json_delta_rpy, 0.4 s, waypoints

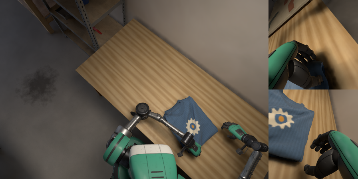R 576 -337 970, 0 0 -100, 50 87 0, 45, tips 15 17 124, 21 76 125, 4 77 125, -13 77 122, -27 79 109. L 349 -222 873, -2 0 -100, 4 100 0, 45, tips 15 -17 125, 21 -76 126, 4 -77 126, -12 -77 121, -28 -80 110. Base. Camera 178 140 2077, 26 17 -95, 56 -83 0

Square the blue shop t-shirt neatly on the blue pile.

{"right": {"thumb": {"thumb_x": 0.1, "thumb_y": -0.2, "thumb_z": 0.0}, "index": {"index_x": 0.0, "index_y": -0.1, "index_z": 0.0}, "middle": {"middle_x": 0.0, "middle_y": -0.6, "middle_z": 0.0}, "ring": {"ring_x": 0.0, "ring_y": -0.1, "ring_z": 0.0}, "little": {"little_x": 0.1, "little_y": -0.1, "little_z": 0.0}}, "left": {"position": {"x": 0.5, "y": -0.3, "z": -1.9}, "grip": 0.44, "thumb": {"thumb_x": 0.0, "thumb_y": -3.0, "thumb_z": -1.0}, "index": {"index_x": 0.0, "index_y": 2.0, "index_z": -1.0}, "middle": {"middle_x": 0.0, "middle_y": 2.0, "middle_z": -1.0}, "ring": {"ring_x": 0.0, "ring_y": 5.0, "ring_z": 0.0}, "little": {"little_x": 0.0, "little_y": 4.0, "little_z": 0.0}}}
